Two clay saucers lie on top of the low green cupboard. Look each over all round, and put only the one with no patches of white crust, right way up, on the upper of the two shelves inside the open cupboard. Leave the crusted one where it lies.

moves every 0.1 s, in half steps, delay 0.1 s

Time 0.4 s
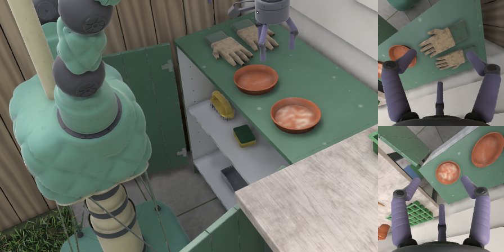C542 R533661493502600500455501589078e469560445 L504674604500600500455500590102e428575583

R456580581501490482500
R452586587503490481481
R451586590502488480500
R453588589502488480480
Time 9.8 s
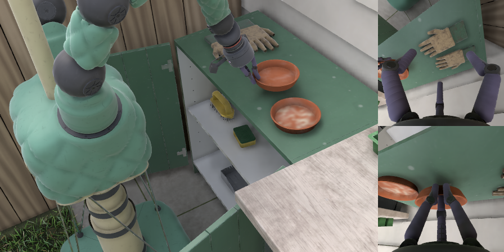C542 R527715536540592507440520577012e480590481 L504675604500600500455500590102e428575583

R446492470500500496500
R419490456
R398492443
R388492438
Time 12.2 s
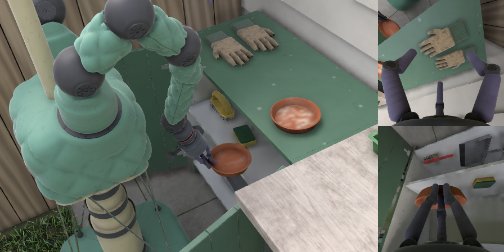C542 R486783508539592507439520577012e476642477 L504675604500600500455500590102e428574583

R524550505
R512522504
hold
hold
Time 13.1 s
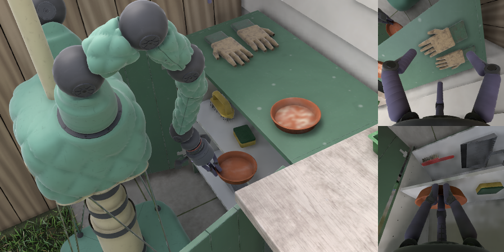C542 R490793509540592507439520577012e477654477 L504675604500600500455500590102e428575583

R576526538
R594534548
R602538553
R603538550
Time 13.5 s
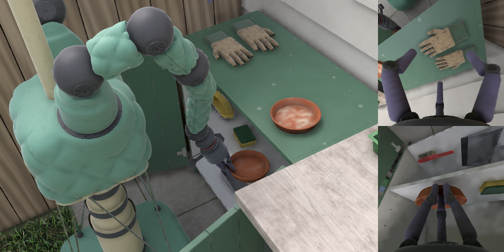C542 R504799516539592507439520577012e480660480 L504675604500600500455500590102e428575583

R598542548
R584542541
R558542530
R533538517
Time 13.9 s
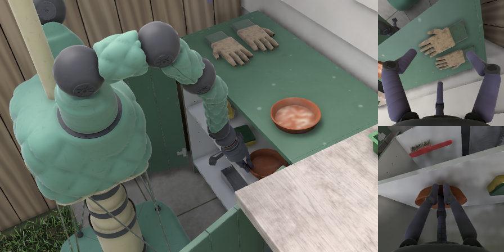C542 R521808524539592507439520577012e483671485 L504675604500600500455500590102e428574583

R513528505
R503516501
R500504500
hold
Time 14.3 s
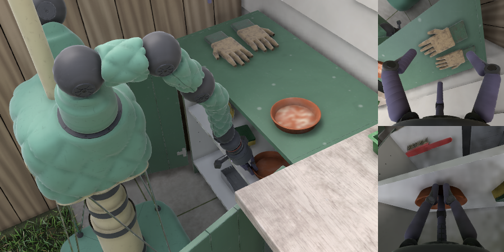C542 R524814526540591508440520577012e482679487 L504674604500600500455500590102e428574583

hold
hold
R500498500500500500521
hold
hold
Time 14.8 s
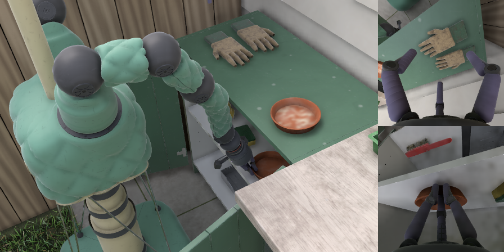C542 R523814526540591508439520577012e482679487 L504675604500600500455500590102e428574583

hold
R497498497499500498500
R497498499
R495490498
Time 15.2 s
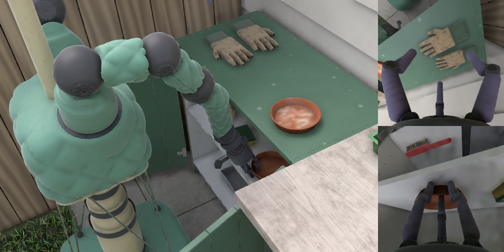C542 R524814526540591508440520577033e482680487 L504675604500600500455500590102e428575583

R486472497
R475450493500500500540
R460432486500500500540
R440428475500500500540
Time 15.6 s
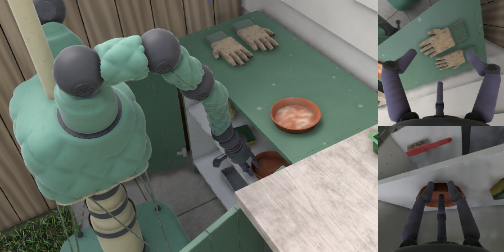C542 R522810526540591507440520577033e482675487 L504675604500600500455500590102e428574583

R418440458500500500540e493432477
R400454446500500500540
R391464441500500500540
R399468445
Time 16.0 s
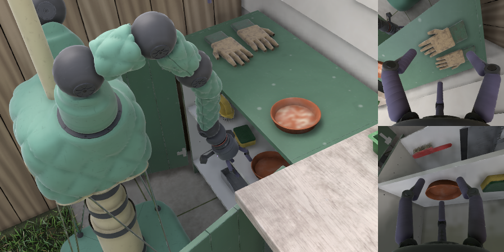C542 R509800520540591508440520577081e481663483 L504675604500600500455500590102e428575583

R418474454
R443482467
R471490482
hold
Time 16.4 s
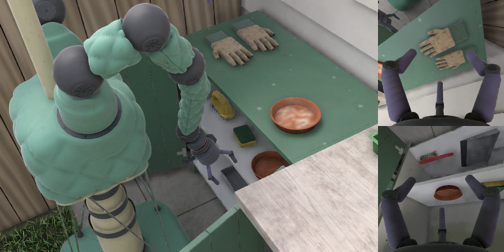C542 R494795511540591508439520577102e477657478 L504674604500600500455500590102e428575583

R497498497
hold
hold
hold
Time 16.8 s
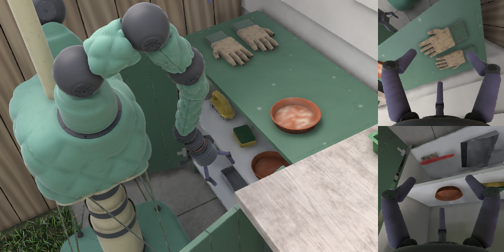C542 R493795511540591508440520577102e477657478 L504675604500600500455500590102e428575583

hold
hold
hold
hold
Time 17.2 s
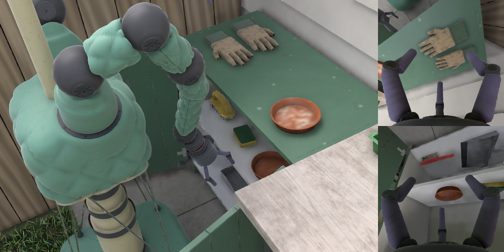C542 R493795511540591507440520577102e477657478 L504675604500600500455500590102e428575583

hold
hold
hold
hold
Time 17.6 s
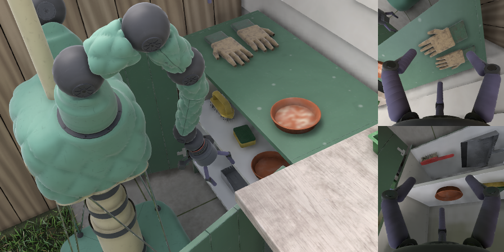C542 R493795511540591507440520577102e477657478 L504675604500600500455500590102e428575583

done
